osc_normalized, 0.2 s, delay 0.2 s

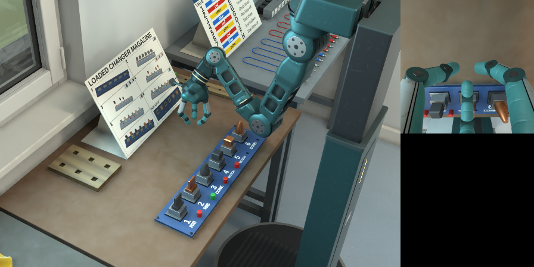R 412 29 91, -2 1 -100, -50 -87 0, 27, tips 0 -22 152, 18 11 152, -19 11 152. Base. Camera -347 1344 1264, 38 -68 -63, -85 -52 5

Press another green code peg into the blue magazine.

[0.160, -0.288, -0.028, 0.007, 0.004, -0.128, 0.63, 0.000, 0.000, 0.000, 0.000, 0.000, 0.000, 0.000, 0.000, 0.000, 0.000, 0.000, 0.000]
